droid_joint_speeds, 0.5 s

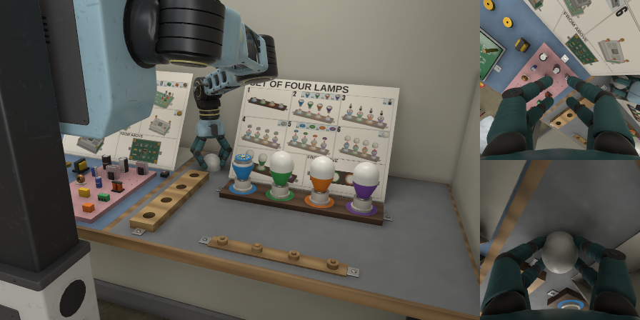R joints 76 9 -104 58 -93 74 -80, 519 -67 21, -8 -7 -99, 65 -76 0, 37, tips 19 -27 130, 19 27 130, -19 26 131, -19 -26 130. L joints 88 50 -89 121 -92 90 26, 398 149 202, 1 0 -100, 70 -71 0, 19, tips 19 18 131, 19 -18 131, -19 -18 131, -19 18 131. Torso joints 741. Base. Camera -477 -510 469, 87 31 -38, 34 -94 1

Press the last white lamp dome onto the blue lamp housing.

[0.28, 0.49, 0.03, 1.10, -0.01, 0.17, 0.59, 0.80, 0.000, 0.000, 0.000, 0.000, 0.000, 0.000, 0.000, 0.000, 0.000, 0.000, 0.000, 0.000, 0.00, 0.00, 0.00, 0.00, 0.00, 0.00, 0.00, 0.83, 0.000, 0.000, 0.000, 0.000, 0.000, 0.000, 0.000, 0.000, 0.000, 0.000, 0.000, 0.000, 0.000, 0.000, 0.000, 0.000]
